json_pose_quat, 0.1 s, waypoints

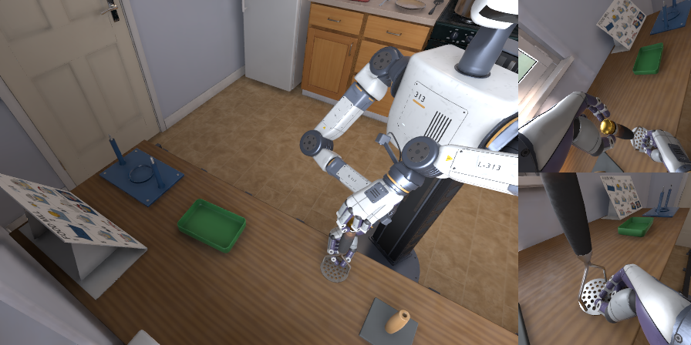R 421 112 14, 42 54 -73, 79 -61 0, 0, tips 20 36 123, 17 54 122, 6 44 72, -10 41 64, -22 39 58. L 442 119 256, 0 1 -100, -99 11 0, 34, tips 15 -22 124, 24 -71 125, 6 -71 125, -10 -41 64, -22 -40 57. Base. Camera 829 372 854, -31 -61 -73, -89 45 0
{"right": {"position": [0.421, 0.112, 0.014], "rotation": [0.162, -0.835, -0.411, -0.329], "gripper": 0.000, "thumb": [0.020, 0.036, 0.123], "index": [0.017, 0.054, 0.122], "middle": [0.006, 0.044, 0.072], "ring": [-0.010, 0.041, 0.064], "little": [-0.022, 0.039, 0.058]}, "left": {"position": [0.442, 0.119, 0.256], "rotation": [0.000, -0.668, 0.744, 0.003], "gripper": 0.034, "thumb": [0.015, -0.022, 0.124], "index": [0.024, -0.071, 0.125], "middle": [0.006, -0.071, 0.125], "ring": [-0.010, -0.041, 0.064], "little": [-0.022, -0.040, 0.057]}, "base": [0.000, 0.000, 0.000]}

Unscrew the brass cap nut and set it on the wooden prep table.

{"right": {"position": [0.422, 0.111, 0.003], "rotation": [0.158, -0.835, -0.417, -0.322], "gripper": 0.008, "thumb": [0.015, 0.030, 0.124], "index": [0.015, 0.063, 0.125], "little": [-0.021, 0.039, 0.058]}, "left": {"position": [0.443, 0.120, 0.255], "rotation": [-0.001, -0.392, 0.920, 0.003], "thumb": [0.015, -0.023, 0.124], "ring": [-0.010, -0.040, 0.066], "little": [-0.022, -0.040, 0.059]}, "base": [0.000, -0.001, 0.001]}
